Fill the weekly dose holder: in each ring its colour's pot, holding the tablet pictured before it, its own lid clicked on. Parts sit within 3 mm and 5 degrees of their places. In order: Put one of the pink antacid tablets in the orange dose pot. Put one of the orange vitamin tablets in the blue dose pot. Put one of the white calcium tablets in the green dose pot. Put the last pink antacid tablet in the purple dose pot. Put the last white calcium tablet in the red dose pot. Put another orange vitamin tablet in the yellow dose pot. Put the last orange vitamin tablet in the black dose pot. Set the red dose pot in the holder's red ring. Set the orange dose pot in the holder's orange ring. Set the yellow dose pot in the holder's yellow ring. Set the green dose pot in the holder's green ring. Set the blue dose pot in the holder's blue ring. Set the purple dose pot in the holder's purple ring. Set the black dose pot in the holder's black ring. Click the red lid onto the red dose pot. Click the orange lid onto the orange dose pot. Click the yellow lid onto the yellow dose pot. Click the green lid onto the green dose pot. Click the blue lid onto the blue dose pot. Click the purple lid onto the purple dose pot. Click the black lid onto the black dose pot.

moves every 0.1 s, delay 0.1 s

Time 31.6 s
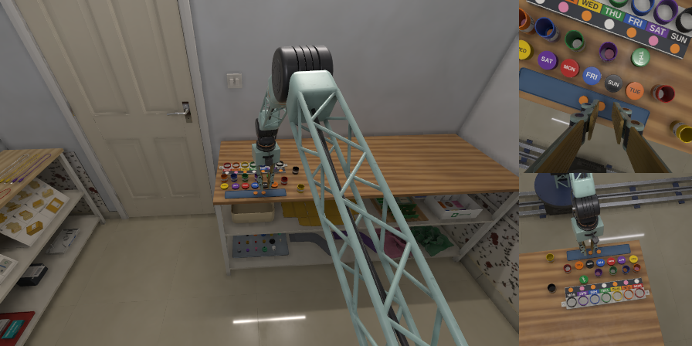C539 R506704479501600501597499526029e523540392

R499504499
hold
hold
hold
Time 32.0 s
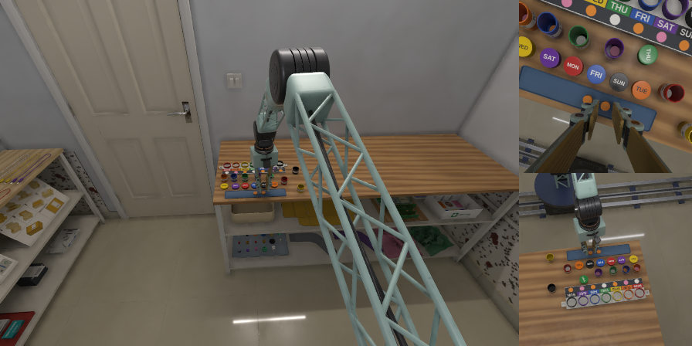C539 R506705478500600501597500526029e523541392

R500504500
R500508500
R500511500
R500510500
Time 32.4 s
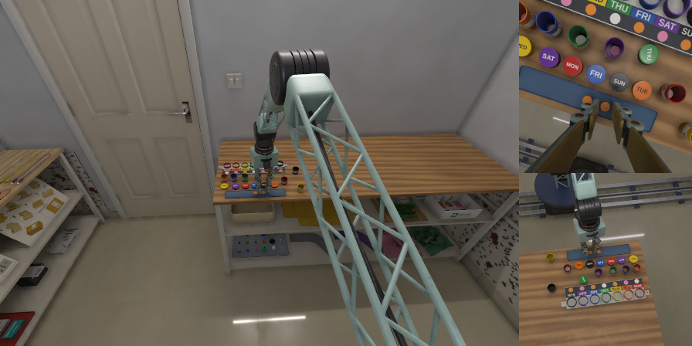C539 R506707478500600500597500526029e523543393

R500507500
R500504500
hold
R500500500500500500488
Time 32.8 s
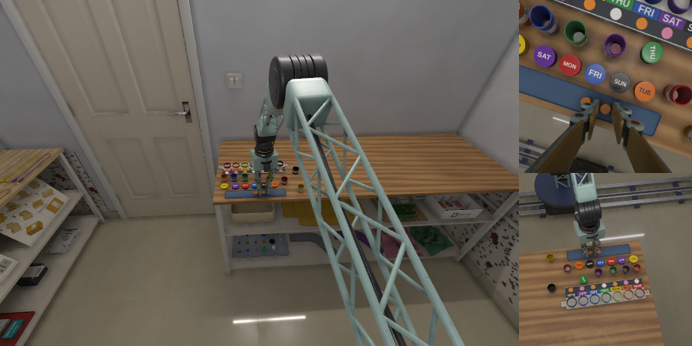C539 R506710478500600500597500526029e523545394

hold
hold
hold
hold
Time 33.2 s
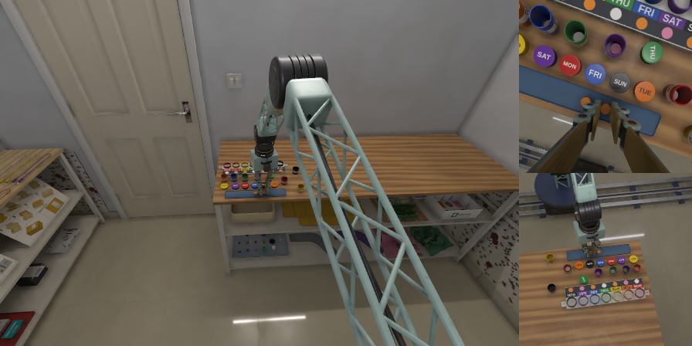C539 R506710478500600500597500526021e523545394

hold
R500499500
R502495500
R507490500
R519485502
R532484503
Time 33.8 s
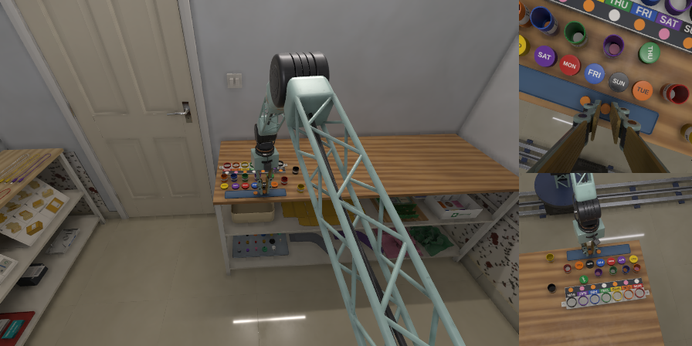C539 R508707478500600501597500526021e525541393

R544486504
R551488505
R553490506
R552492506
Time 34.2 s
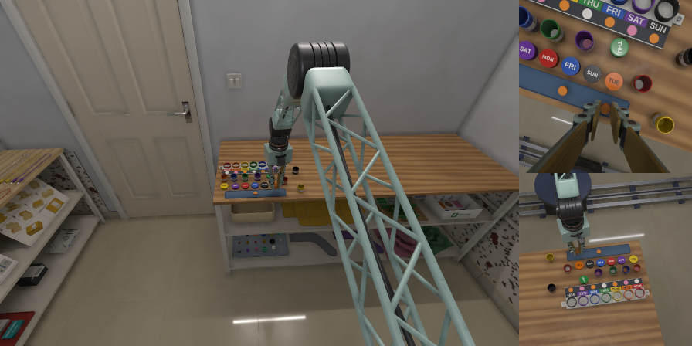C539 R528701480499600501597501526021e539537393

R550494505
R547495504
R539497504
R530500503
